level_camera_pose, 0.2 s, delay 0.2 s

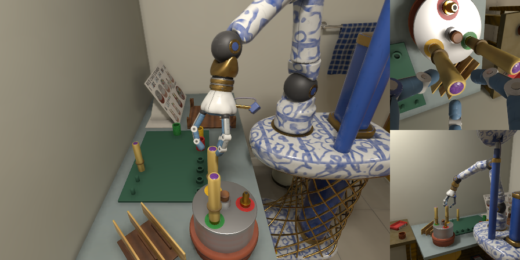R 32 359 475, -15 93 -33, -60 -35 -72, 47, tips 0 -31 146, 27 16 147, -27 16 147. Camera 692, -3 54 84, 100 5 0
R508590369485593467440465428047t500500500i500500500m500500500

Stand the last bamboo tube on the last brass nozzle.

R503580373483593468439465429047t500500501
